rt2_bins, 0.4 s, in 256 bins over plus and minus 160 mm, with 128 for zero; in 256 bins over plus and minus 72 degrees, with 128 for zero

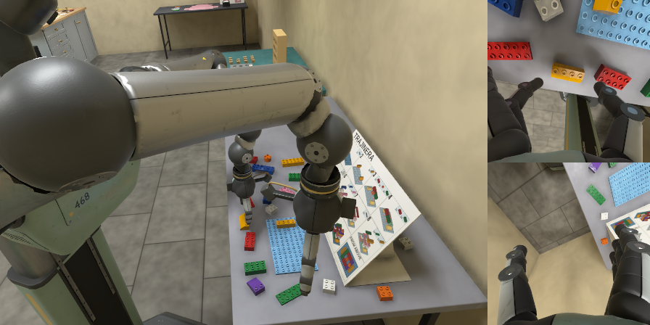R 542 35 1094, 0 0 -100, 0 100 0, 126, tips 0 -75 145, 23 74 147, 0 74 147, -23 74 147. L 279 380 817, 0 1 -100, 51 -86 -1, 77, tips 0 48 145, 23 -103 129, 0 -47 147, -23 -102 129. Base. Camera 572 -357 1558, -30 77 -57, 94 32 -6

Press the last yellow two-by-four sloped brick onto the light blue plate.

0 128 128 128 128 128 128 0 128 128 128 128 128 128 128 128 128 128 128 128 125 127 117 128 128 115 98 128 128 128 128 128 128 128 128 128 128 128 128 128 128 128
